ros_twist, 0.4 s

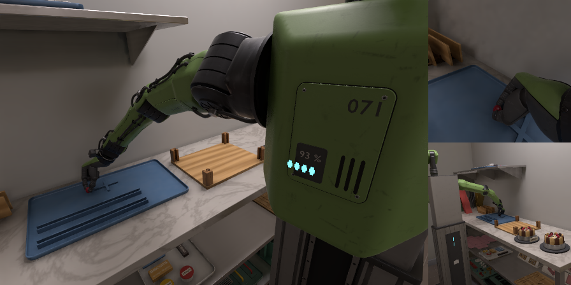R 159 -802 843, 37 7 -93, 18 -98 0, 4, tips 15 33 124, 16 61 125, 6 44 68, -10 41 60. Base. Camera 344 49 1323, -67 -63 -39, -68 74 -3

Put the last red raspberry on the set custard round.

twist: {linear: {x: 0.000, y: 0.001, z: 0.086}, angular: {x: 0.00, y: 0.00, z: 0.00}}
gripper: {position: 0.000}
thumb: {thumb_x: 0.000, thumb_y: 0.000, thumb_z: 0.000}
index: {index_x: 0.000, index_y: 0.000, index_z: 0.000}
middle: {middle_x: 0.000, middle_y: 0.000, middle_z: 0.000}
ring: {ring_x: 0.000, ring_y: 0.000, ring_z: 0.000}
cmd_vel: {linear: {x: 0.000, y: 0.000}, angular: {z: 0.000}}
